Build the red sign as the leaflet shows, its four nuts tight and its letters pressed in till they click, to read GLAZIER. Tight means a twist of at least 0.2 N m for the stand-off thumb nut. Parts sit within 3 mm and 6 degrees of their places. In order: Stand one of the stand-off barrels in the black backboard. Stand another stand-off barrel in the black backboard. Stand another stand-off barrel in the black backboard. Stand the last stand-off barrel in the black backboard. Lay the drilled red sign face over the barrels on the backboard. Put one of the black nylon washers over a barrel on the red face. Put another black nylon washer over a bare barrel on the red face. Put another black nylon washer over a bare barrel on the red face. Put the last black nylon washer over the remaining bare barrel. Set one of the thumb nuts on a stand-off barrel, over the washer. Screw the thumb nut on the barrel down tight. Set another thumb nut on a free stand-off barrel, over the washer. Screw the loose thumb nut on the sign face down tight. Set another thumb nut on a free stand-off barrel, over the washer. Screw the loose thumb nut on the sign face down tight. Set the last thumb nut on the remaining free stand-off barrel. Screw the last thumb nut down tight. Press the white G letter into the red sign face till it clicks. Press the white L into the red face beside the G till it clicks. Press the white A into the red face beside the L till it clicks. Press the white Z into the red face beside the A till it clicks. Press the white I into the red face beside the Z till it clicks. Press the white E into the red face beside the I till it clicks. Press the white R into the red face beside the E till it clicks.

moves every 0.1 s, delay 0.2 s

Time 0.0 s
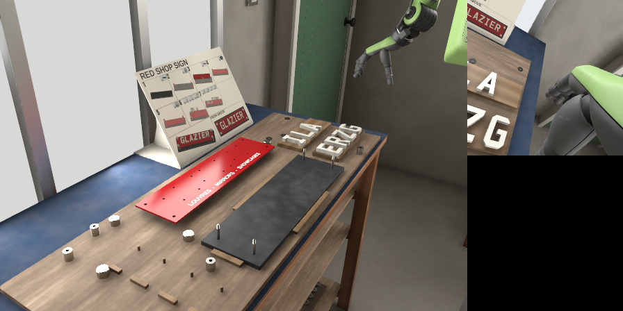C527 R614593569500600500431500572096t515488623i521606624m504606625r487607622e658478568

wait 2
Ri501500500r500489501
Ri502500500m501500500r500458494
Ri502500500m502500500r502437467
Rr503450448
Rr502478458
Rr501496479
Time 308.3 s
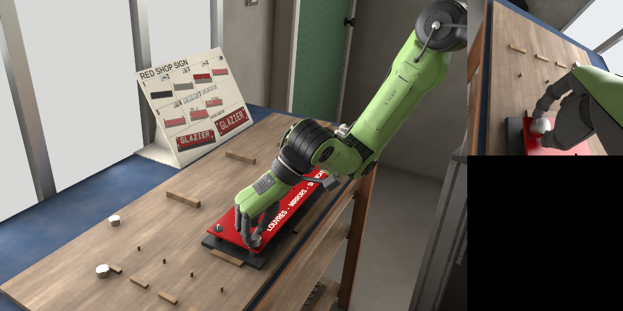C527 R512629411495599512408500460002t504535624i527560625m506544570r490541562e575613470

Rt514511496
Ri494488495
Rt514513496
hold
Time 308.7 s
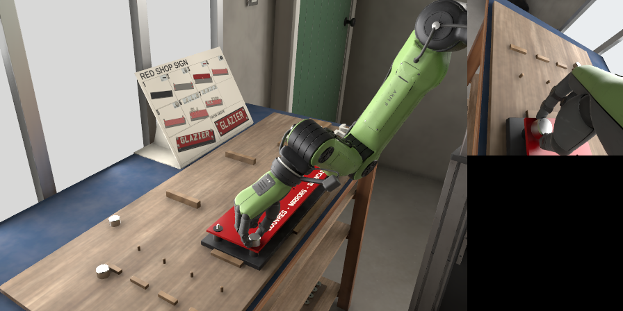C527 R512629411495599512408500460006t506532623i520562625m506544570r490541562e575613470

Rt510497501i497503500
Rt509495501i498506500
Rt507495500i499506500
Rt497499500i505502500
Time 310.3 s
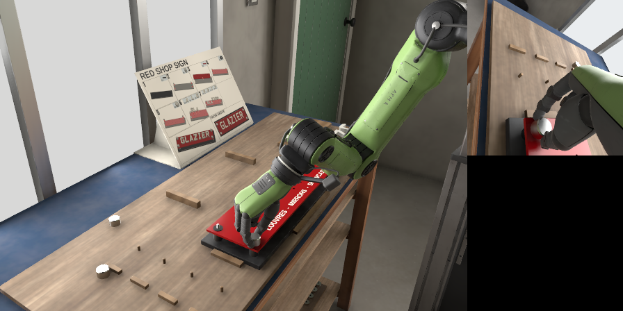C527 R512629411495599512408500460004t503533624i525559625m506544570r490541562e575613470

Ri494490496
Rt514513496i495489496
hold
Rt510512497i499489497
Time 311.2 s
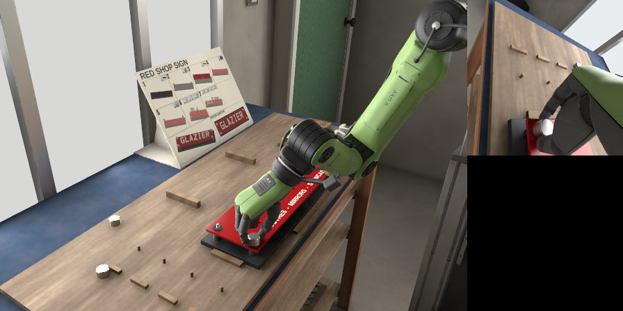C527 R512629411495599512409500460012t513528624i516565625m506544570r490541562e575613470

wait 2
Rm500500501
Rt499500500m500500502r500499503
Rr500499504
R500500500500501500500m500500502
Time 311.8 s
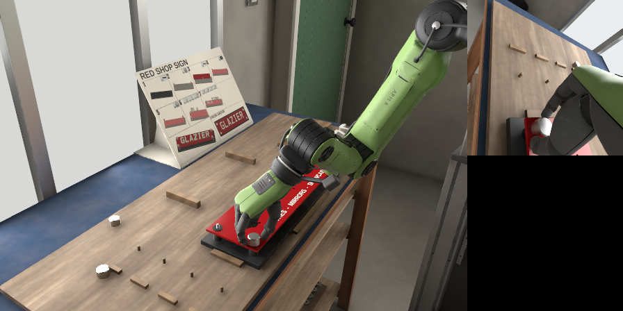C527 R512629412495599512408500460016t516525624i515568625m506544570r490541562e575613470

R499500501498505499500
R498500502495509498500m500500502
R498499503494511498500
R499500503493512498500m500499501
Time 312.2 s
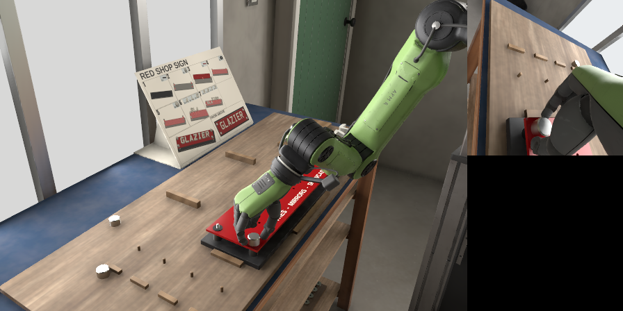C527 R511629412497599510406500465016t515525624i515568625m507544573r490540566e574613470

R500500502493512498500
R500500501493512498500
R500500501492511499500
R500500502493510499500
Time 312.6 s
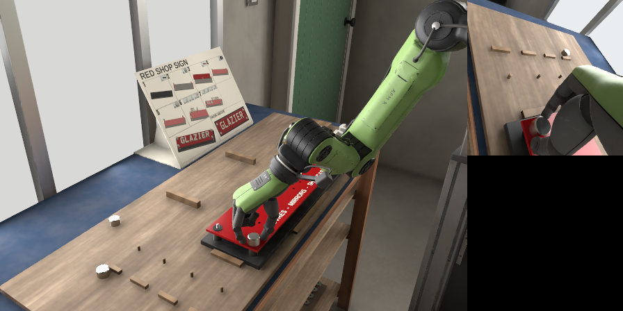C527 R511629412500600500402500482016t515525624i515568625m507543574r490540566e574612472

R500500501496507500500
R500499500498502500500
hold
R500500500
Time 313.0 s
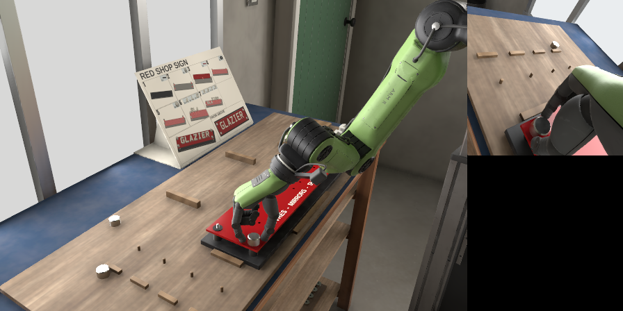C527 R511629413501600491400500495016t515525624i515568625m507543574r490540566e574612473

R500500500500500500500t500503500i499497500
Ri499496500
Rt500503500i500496500
Rt500503500i500495500
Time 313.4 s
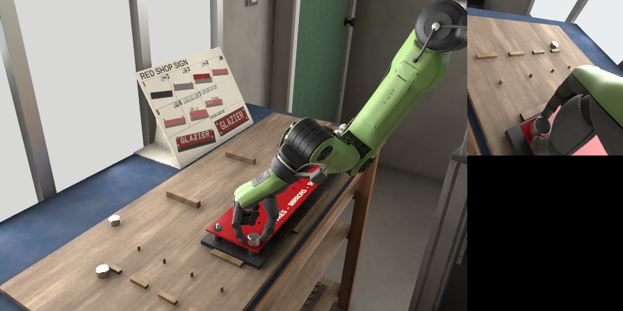C527 R511629413501600491400500495013t515527624i515566625m507543574r490540566e575612473

R500500500t500498500i500495500
Rt500499500i500499499
Rt501505499i501495498m500500499r500500499
Rt501511498i502490497m500500497r500500497
Rt501512497i502488496
Rm500500497r500500497
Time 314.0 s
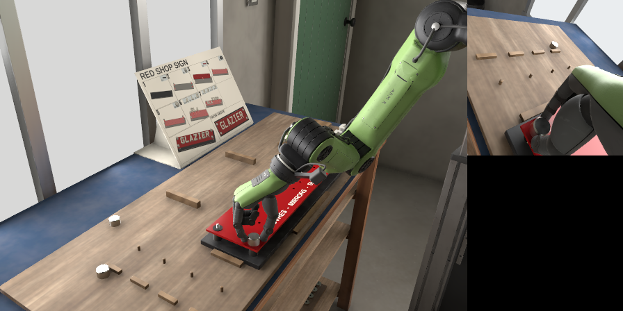C527 R511629413501600491400500495010t515528624i515563625m507543573r490540565e575612473

Rt501511497i501488496m500500497r500500497
Rm500500497
Ri502488497m500500497r500500497
hold
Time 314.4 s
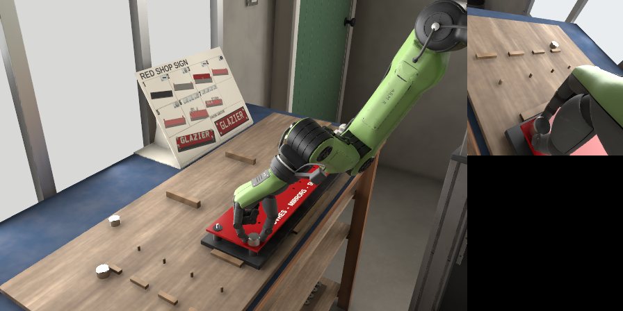C527 R511629413501600491400500495009t515529624i515562625m507543569r490541561e575612473

Rm500500497r500501497
hold
Rm500500497r500501498
hold
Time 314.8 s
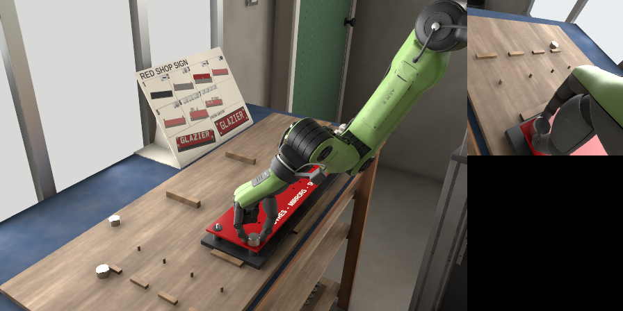C527 R511629413500600491400500495009t515529624i516562625m507544566r490541558e575612473

hold
Rm500501499r500501499
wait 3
Rt501507498i501494498m500500501r500500501
Rt500496500i500504500m500500502r500499502
Rt498495500i501505500m500500503r500499503
Rt493497500i506503500m500500503
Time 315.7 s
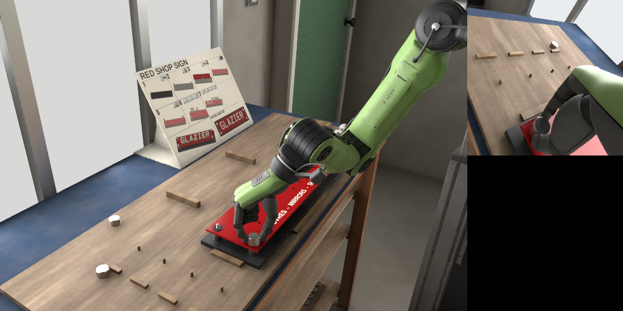C527 R511629413500600491400500495010t515529624i516563625m507544564r490543556e575612474

Rt488502500i512498500r500500502
Rt486507500i513493500m500500502r500500502
Rt491508500i509492500
Rt499509500i501491499m500500502
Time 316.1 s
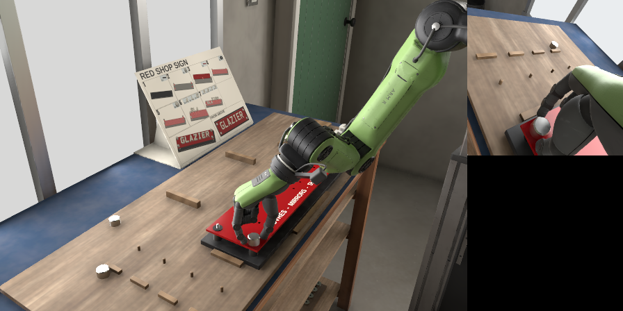C527 R511629413500600491400500495013t505526624i525565625m507544567r490542559e575612473

Rt508512499i495488497r500500501
Rt511513498i492487496
Rt511507499i493490496
Rt511507499
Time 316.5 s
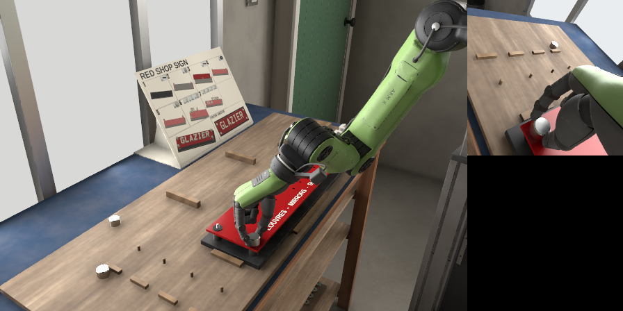C527 R511629412501600491400500495000t502536624i529557625m507544569r490542561e575612473

Rt512507499m500500501
Rt512508498i494490496
Rt514508497i494490495r500500501
Rt514509497i493489495
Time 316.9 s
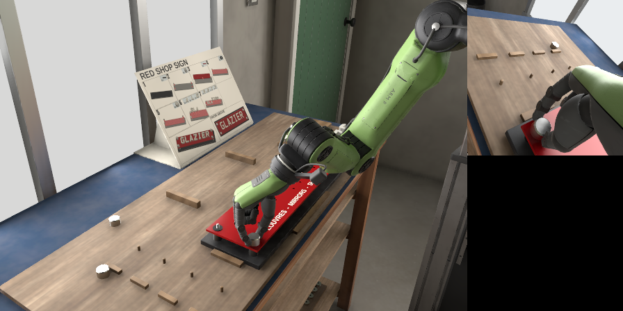C527 R511629412500600491400500494001t503535624i526558625m507544570r490542561e575612473

Rt516510497i494489495
hold
Rt517512497
Rt513496501i496502500
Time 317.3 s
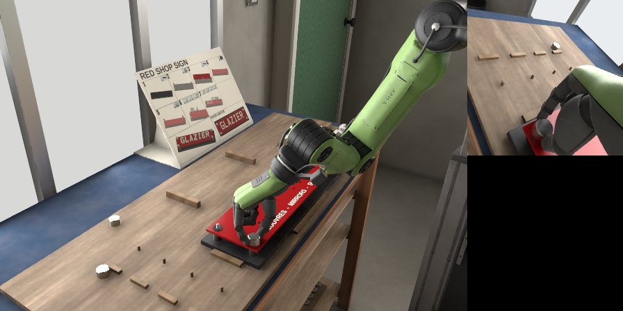C527 R511629412500600491400500494005t503532623i519561625m507544570r490542562e575613473

Rt508493500i498506500
Rt506492500i498506500
Rt499496500i503504500
Rt491501500i510500500
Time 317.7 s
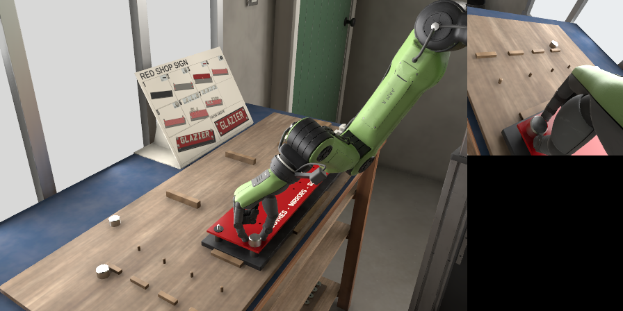C527 R511629413501600491400500495012t514527624i515564625m507544570r490542562e575612474

Rt485506500i514495500
Rt487508500i513493500
Rt495509500i505492500
Rt504511500i497489498
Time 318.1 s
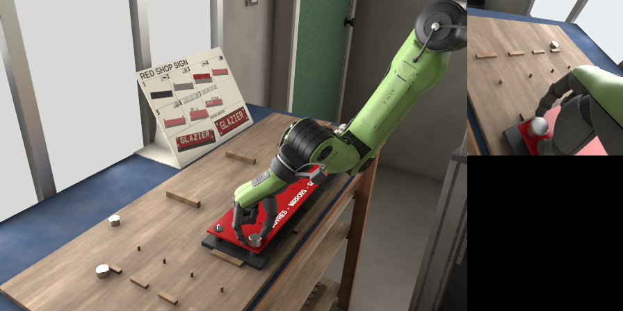C527 R511629413501600491400500495009t501529624i529562625m507544570r490542562e575612473

Rt510513499i492486496
Rt512508499i493489496
hold
Rt511506499i494490496
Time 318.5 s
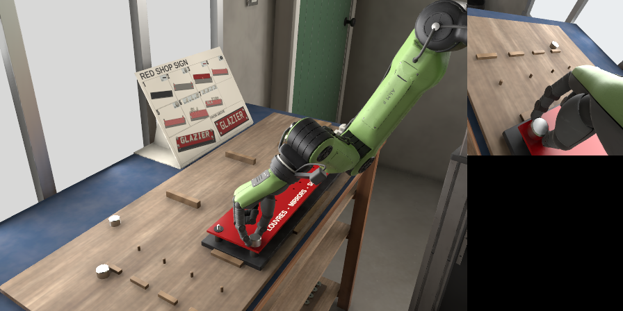C527 R511629412501600491400500495000t503536624i528557625m507544570r490542562e575612473

Rt511507498
Rt512508497i494490495
Rt513508497i494489495
Rt514509497i494489495
Rt515510498i495489496
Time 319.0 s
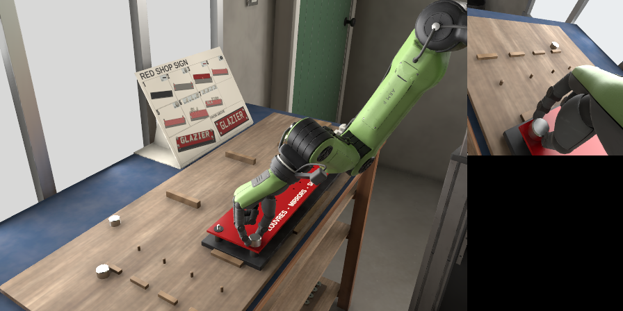C527 R511629412500600491400500494002t503535623i524558625m507544570r490542562e575612473

Ri497489496
Rt509510497
Rt508503499i499495498
Rt507494501i500504500
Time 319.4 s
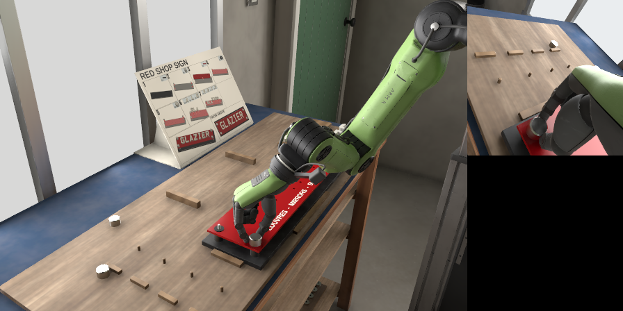C527 R511629413501600491400500495003t506534623i518559625m507544570r490542562e575612474

Rt507490501i500508500
Rt506492501
Ri499504500
Rt502499500
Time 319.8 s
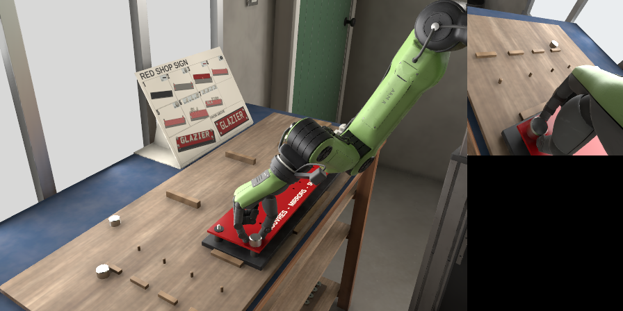C527 R511629413501600491400500495013t511526623i517564625m507544570r490542562e575612473

hold
Rt500501500
Rt501501501i499501501m499499503r500499502
Rm499499504r500498504
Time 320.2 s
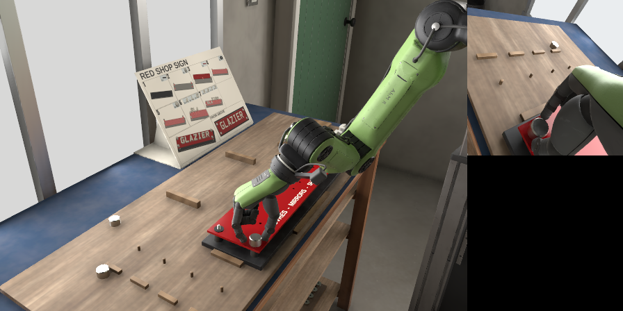C527 R511629413501600491400500495016t514524624i516567625m507544570r490542562e575612473

Ri499501500
R501500499502497500500t501501500
R503500498504493500500
R503500497505491501500
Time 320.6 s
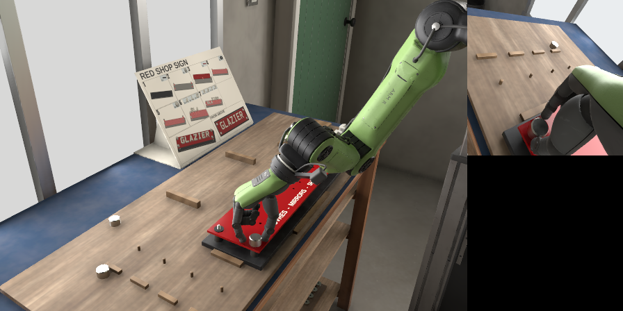C527 R511629413501600491400500494016t514525624i515568625m506543574r490540566e575612473

R501499498506490501500
R500499498506490501500
R501500498506491501500
R501501499506491501500
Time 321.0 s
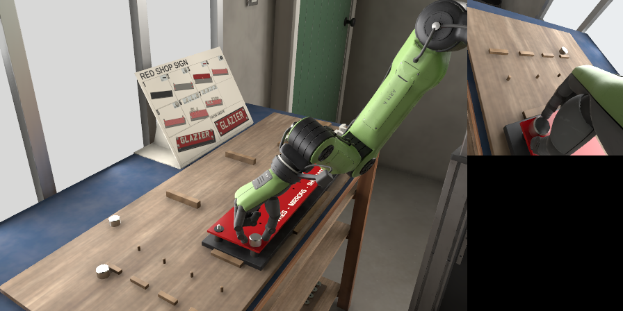C527 R512629412500600501402500479016t515525624i515568625m506543574r490540566e575613471

R500500499506491502500
R500500499504493502500
hold
hold
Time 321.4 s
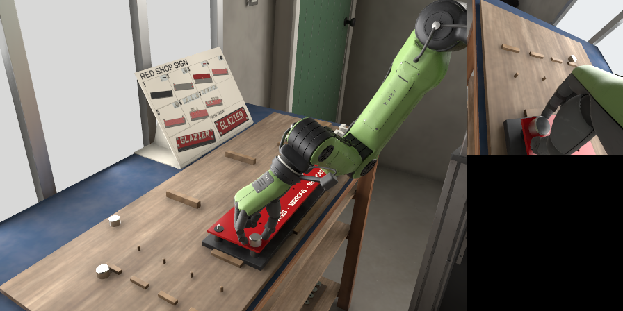C527 R512629412497600509406500466016t515525624i515568625m506543574r490540566e575613470

Rt500502500
Rt500505500i500496500
hold
Rt500505500i500496500
Rt500499500i500496500
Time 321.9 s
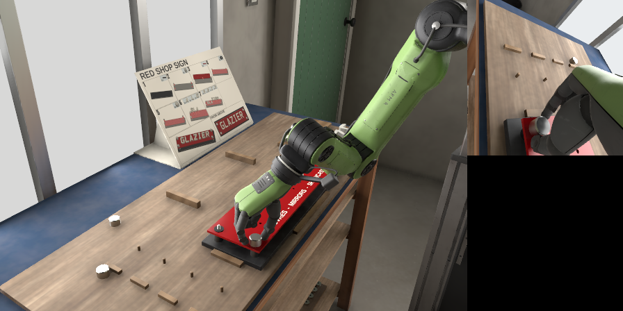C527 R512629412497600509406500466013t515528624i515567625m506543574r490540566e575613470

Rt500502499i500498499
Rt501507498i501494498m500500499r500501499
Rt501513497i501490497m500500497r500500497
R500499500500500500500t501514496i501489497
Rm500500497r500500497
R500499499i502489497m500500497r500500497
Rm500500497
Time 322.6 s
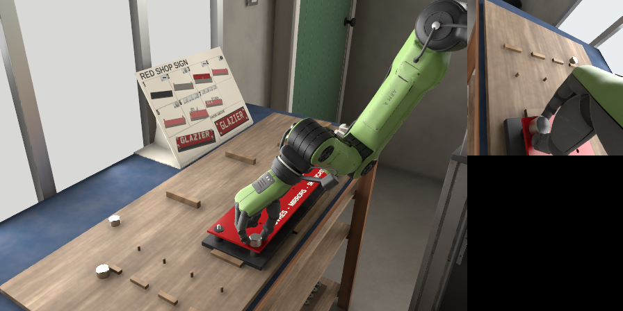C527 R512629412497600509406500466009t515530624i515563625m506544571r490540563e575613470

Rt502513497m500500497r500500497
Rt502512497i501490497m500500497
Rt502508498i501494498m500500497r500501497
Rt501506499i500496499m500500497
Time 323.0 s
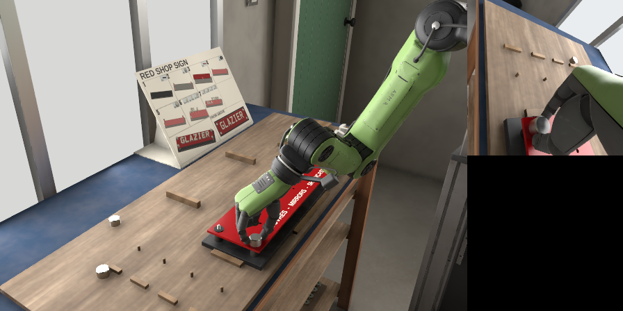C527 R512629412497600509406500466009t515530624i516563625m506544568r490540560e575613470

Rm500501499r500502499
Rt501507498i501494499
Rt501508498
hold
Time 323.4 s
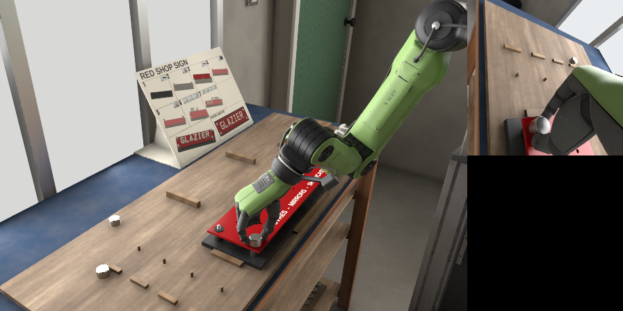C527 R512629412497600509406500466010t515529624i515564625m506545564r490542557e575613470

Rt501509498i501493498m500500499r500500499
Rt502510498i501492498
Rt502511497i501491497m500500498r500501499
Rt502513497i502490497r500501499
Rt502513496i502489496
Ri502489497
Rt502514496i502486496
Rt501504499i501496499m500500501r500500501
Rt500495500i500505500m500500503r500499502
Rt497496500i502505500r500499503
Rt492498500i508502500m500500503
Rt487504500i512497500r500500502
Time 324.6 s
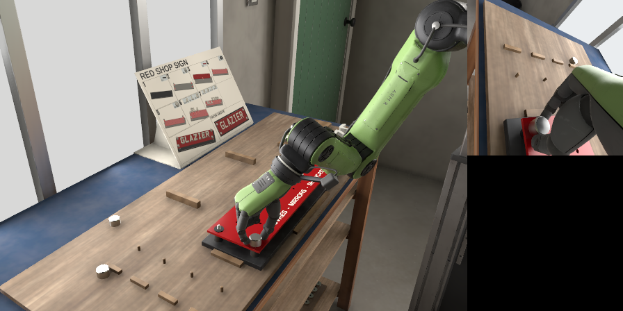C527 R512629412497600509406500466015t514526624i516567625m506544565r490542558e575613470

Rt487507500i513493500m500500502r500500502
Rt492508500i507492500
Rt501510500i500490499m500500502
Rt509513499i494487497r500500501
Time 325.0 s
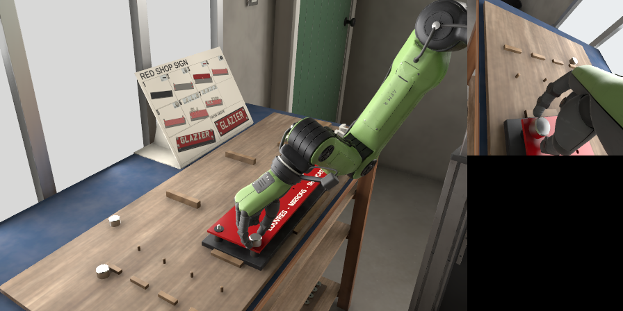C527 R512629412497600509406500466007t499531624i531561625m506544568r490542560e575613470

Rt511513498i492486495
Rt512507499i493490496
Rt512507499
Rt513508498i494490495
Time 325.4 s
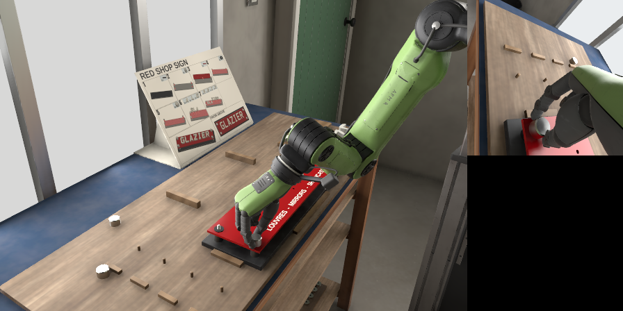C527 R512629412497600509406500466000t502536624i529558625m506544569r490542561e575613470

Ri494490495m500500501
Rt513509497i493490495r500500501
Rt515510497i494489496
Rt515510497i494489496
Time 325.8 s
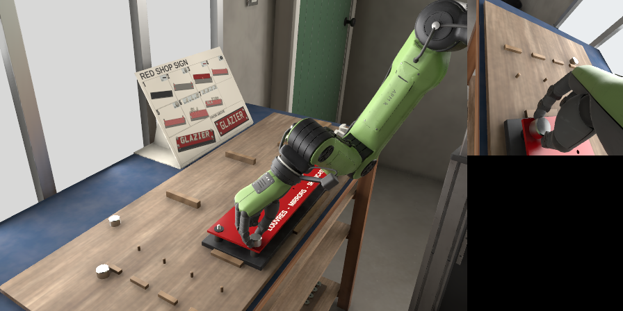C527 R512629412497600509406500466003t503535624i525560625m506544569r490542561e575613470

R501499501t516511497
hold
Rt512496501i497503500
Rt511493501i498505500
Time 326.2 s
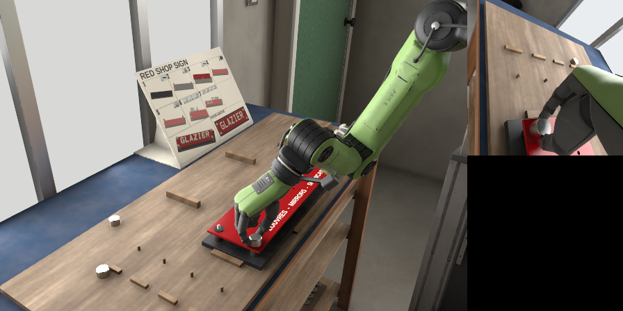C527 R512629411497600509406500465006t505532623i517562625m506544570r490542562e575613470

Rt507493501i500505500
Rt497497500i505503500
Rt488502500i511499500
Rt484506500i514494500
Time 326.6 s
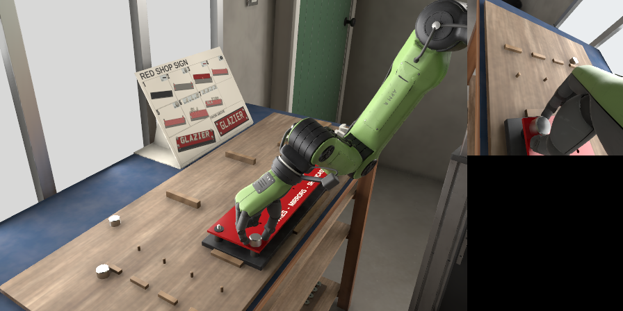C527 R512629411497600509406500466016t515525625i517567625m506544570r490542562e575613470

Rt488508500i511492500
Rt497509500i503491499
Rt507512499i496489497
Rt511514498i492487496
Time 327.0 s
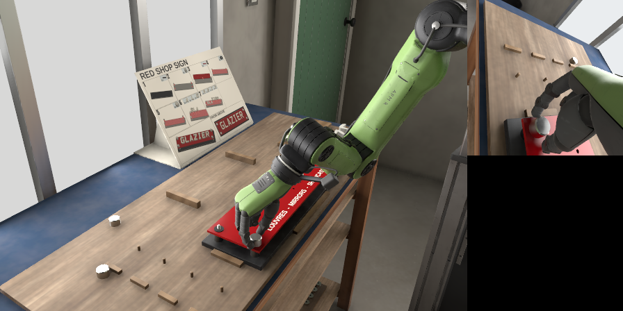C527 R512629412497600509406500466005t499533625i531560625m506544570r490542562e575613470

Rt512508499i493489496
hold
Rt511508499i495490496
Rt512508498i495490496
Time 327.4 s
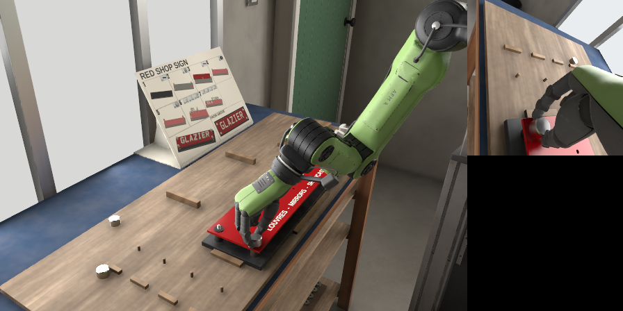C527 R512629412497600509406500466002t503535625i527559625m506544570r490542562e575613470

Ri494490495
Rt513509497i494489495
Rt513510497i494489496
Rt514510497i495489496
hold
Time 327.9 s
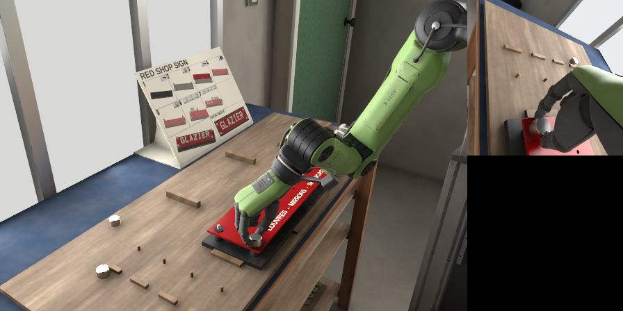C527 R512629412497600509406500466004t504534624i523560625m506544570r490542562e575613470

Rt511511497i498489496
Rt509504499i499496498
Rt507495501i499504500
Rt507493501i500506500
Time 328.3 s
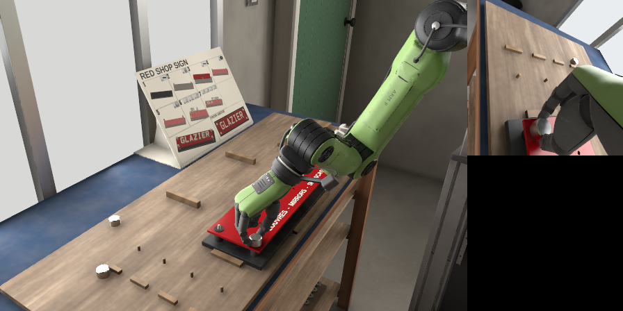C527 R512629411497600509406500465006t505532623i519561625m506544570r490542562e575613470

hold
Rt503497500i499503500
Ri498501500
Rt503500500
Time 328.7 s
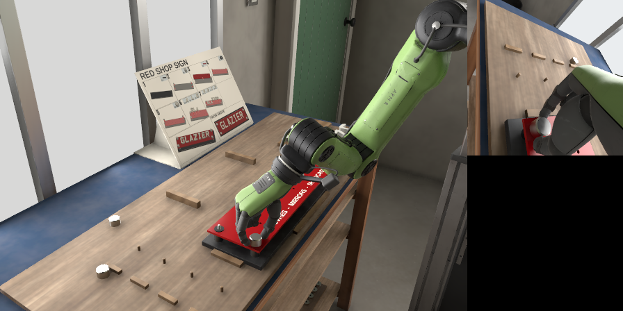C527 R512629412497600509406500466016t512525624i519567625m506544570r490542562e575613470

Rt499500500i500500501m500500501
Rt501500500i498500500m500499504r500498503
Ri498500500m500499504
Ri499500500m500500502r500498503
R500500500497504499500m500500501
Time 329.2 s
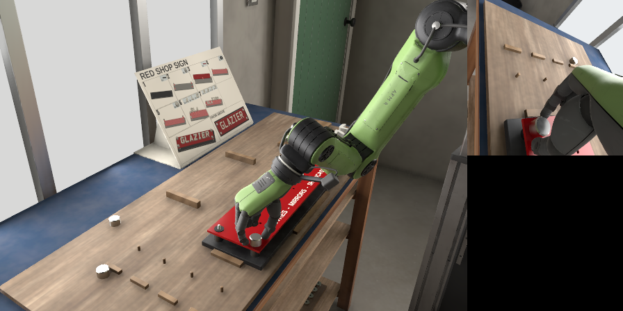C527 R512629412497600509406500466016t514525624i516568625m506544572r490541564e575613470

R500500501494509498500r500500501
R500500502493511498500i499500500
R500500502493511498500
R500500502493512498500
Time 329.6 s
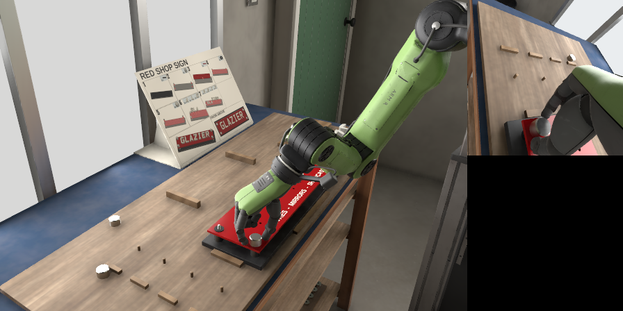C527 R512629412499600503403500475016t515525624i516569625m506543574r490540566e575613471

R500500502492512499500
R500500502492511500500
R500500502492510500500
R500500501495507500500
